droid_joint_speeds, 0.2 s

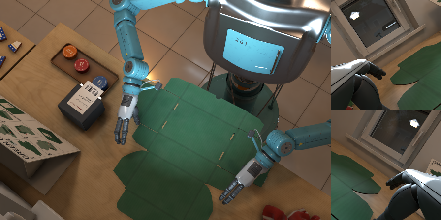R joints 18 60 -28 118 11 -38 66, 540 -296 39, 46 20 -87, 89 -5 46, 96, tips 16 -12 123, 21 106 124, 4 106 125. L joints 44 35 -52 105 11 -45 55, 592 97 39, 40 -31 -86, -87 17 -46, 96, tips 14 12 122, 21 -106 124, 4 -106 125. Torso joints 286. Base. Camera 970 61 1382, -38 -19 -91, -40 92 -2

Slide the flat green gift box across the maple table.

[-0.64, -0.01, 0.40, 0.44, -0.54, -0.31, 0.42, 0.00, 0.000, 0.000, 0.000, 0.000, 0.000, 0.000, 0.000, 0.000, 0.000, 0.11, 0.08, -0.12, -0.04, 0.27, 0.21, -0.19, 0.00, -0.008, -0.005, -0.001, 0.000, 0.000, 0.000, 0.000, 0.000, 0.000, 0.000, 0.000, 0.000, 0.00]
